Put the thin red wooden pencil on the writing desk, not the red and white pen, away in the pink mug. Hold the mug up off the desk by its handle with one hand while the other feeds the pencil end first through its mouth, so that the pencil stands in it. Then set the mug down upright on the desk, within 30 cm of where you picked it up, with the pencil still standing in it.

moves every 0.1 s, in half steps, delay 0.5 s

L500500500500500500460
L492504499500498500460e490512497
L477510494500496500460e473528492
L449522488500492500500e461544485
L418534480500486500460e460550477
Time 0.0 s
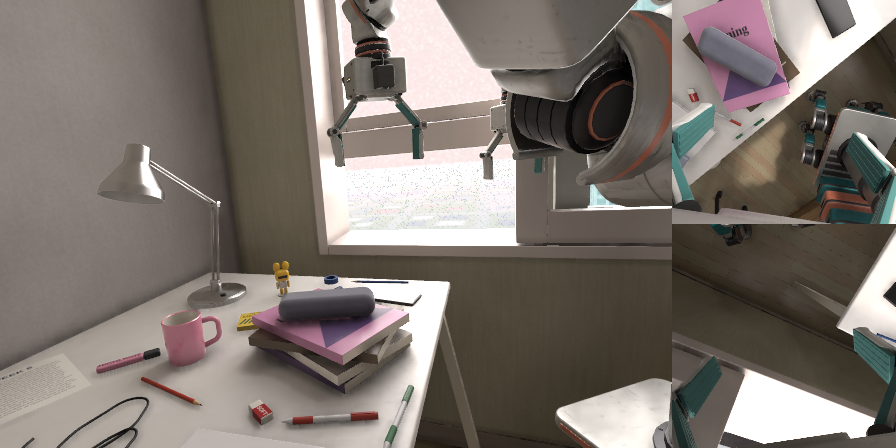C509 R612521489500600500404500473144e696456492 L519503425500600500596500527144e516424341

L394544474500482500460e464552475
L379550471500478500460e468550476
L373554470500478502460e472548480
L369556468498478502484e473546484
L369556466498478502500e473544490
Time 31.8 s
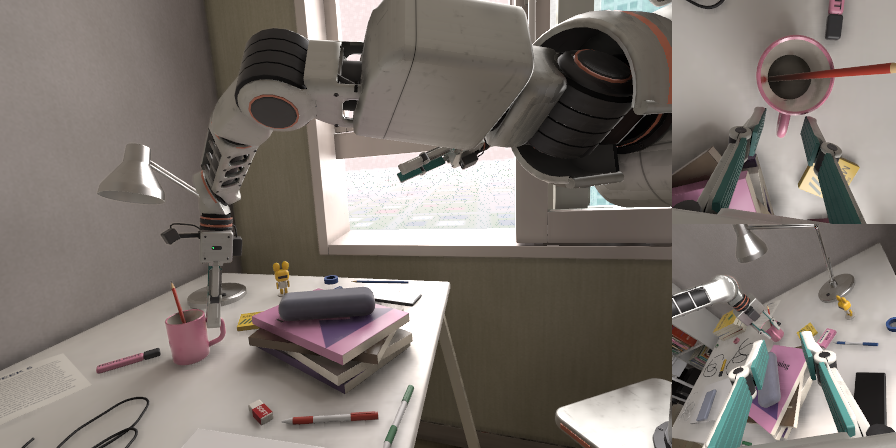C509 R540511476405532492507543590040e682515492 L428573431484599494465500594044e483474371

L514416505
L514412505
L514414505
L512432503
L508450501
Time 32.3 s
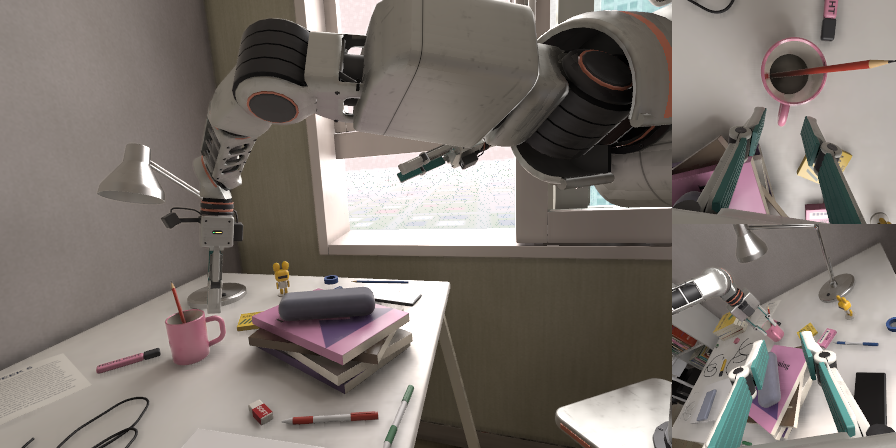C509 R540511476405532492506543590040e683514492 L430562432484599495465499594044e484472367

hold
L502488500
hold
hold
hold
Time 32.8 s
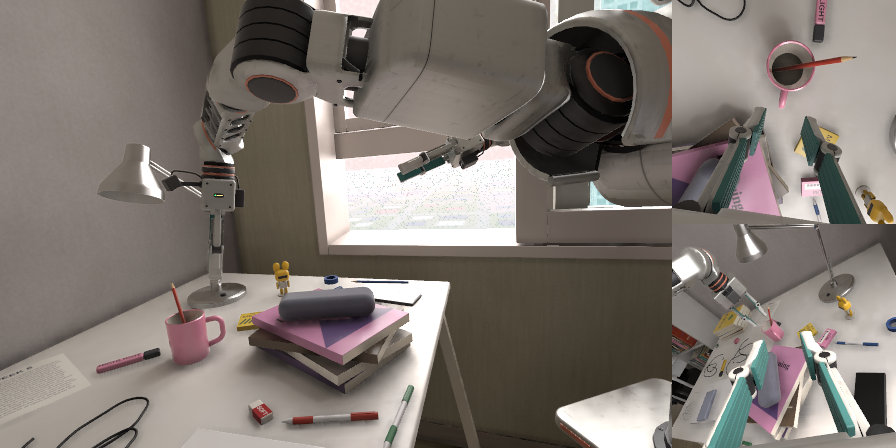C509 R540511476405532492506543590040e683514492 L433546433484599495465499594044e485466364

hold
hold
hold
hold
hold
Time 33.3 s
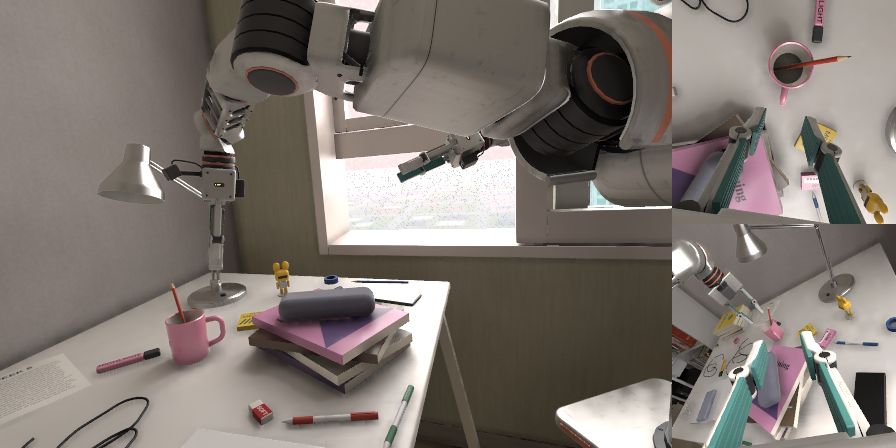C509 R540511476405532492507543590040e683514492 L433543433484599494465500594044e485466364

hold
hold
hold
hold
hold
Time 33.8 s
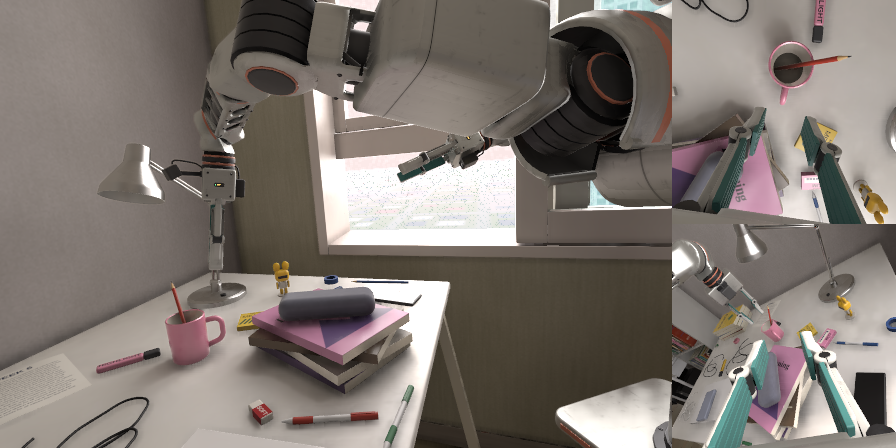C509 R540511476405532492507543590040e683513492 L433543433484599494465500594044e485466364

done
